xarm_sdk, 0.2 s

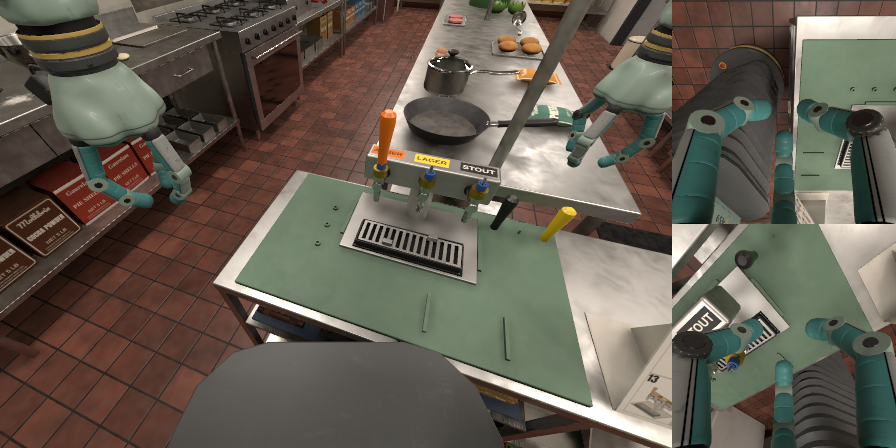R 513 -436 1110, 0 1 -100, -100 -4 0, 44, tips 0 -30 147, 26 15 147, -26 14 146. L 375 229 1146, 0 0 -100, 98 17 0, 28, tips 0 22 147, 19 -11 146, -19 -11 146. Base. Head 0 48. Camera 104 -1 1382, 67 0 -74, 0 -100 0
right.set_servo_cartesian([512.8, -436.5, 1109.9, 179.9, 0.5, -87.6])
right.set_gripper_position(261)
right.move_thumb(0.0, -29.8, 146.9)
right.move_index(26.3, 15.1, 147.0)
right.move_middle(-25.5, 14.5, 146.2)
left.set_servo_cartesian([375.3, 228.8, 1146.4, -179.9, -0.2, 100.0])
left.set_gripper_position(165)
left.move_thumb(0.0, 22.0, 146.7)
left.move_index(18.9, -10.8, 146.3)
left.move_middle(-18.8, -10.8, 146.5)
base.move(0.0, 0.0, 0.0)
head.move(0.1, 47.9)

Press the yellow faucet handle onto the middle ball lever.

right.set_servo_cartesian([520.8, -485.3, 1080.7, 179.7, 0.1, -54.3])
right.move_thumb(0.0, -29.8, 147.0)
right.move_index(26.2, 15.1, 147.0)
right.move_middle(-25.6, 14.6, 146.1)
left.set_servo_cartesian([375.4, 228.7, 1146.5, -179.8, -0.2, 100.0])
left.set_gripper_position(164)
left.move_thumb(0.0, 22.0, 146.6)
left.move_index(18.2, -10.4, 146.3)
left.move_middle(-18.8, -10.9, 146.4)
